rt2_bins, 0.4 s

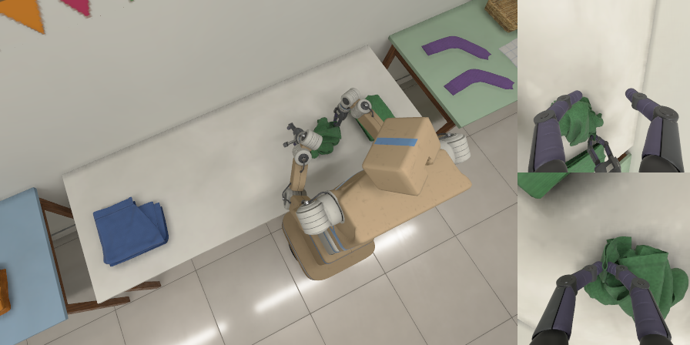R 469 -171 61, 5 7 -100, -91 42 -1, 0, tips 0 -7 147, 0 9 148. L 436 117 207, 53 0 -85, 85 1 53, 66, tips 0 41 146, 0 -41 147. Base. Camera -77 506 1512, 30 -12 -94, -43 -90 -2

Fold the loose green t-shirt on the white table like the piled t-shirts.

0 128 129 138 124 114 133 255 128 136 121 128 117 117 128 128 128 128 128 128 122 128 128 128 128 128 128 128 128 128
